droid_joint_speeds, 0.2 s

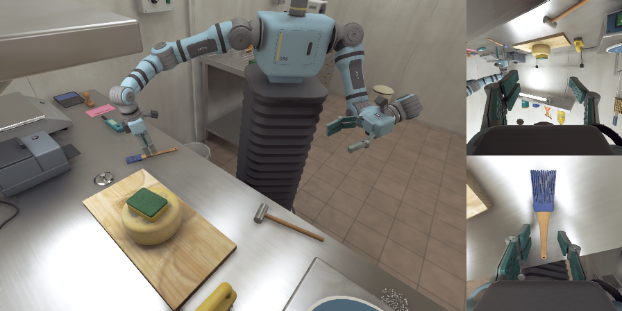R joints -11 74 65 88 -83 41, 228 -569 46, -8 20 -98, -92 -38 0, 50. L joints 30 12 100 78 -90 133, 462 61 248, 23 -91 -34, 97 25 -1, 90. Torso joints 462. Camera 1026 -328 639, -78 10 -62, 8 100 5

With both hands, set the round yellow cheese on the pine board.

[0.32, -0.35, -0.23, -0.46, -0.10, -0.18, 0.58, -0.01, 0.01, 0.00, 0.02, 0.01, 0.00, 0.25, 0.000]
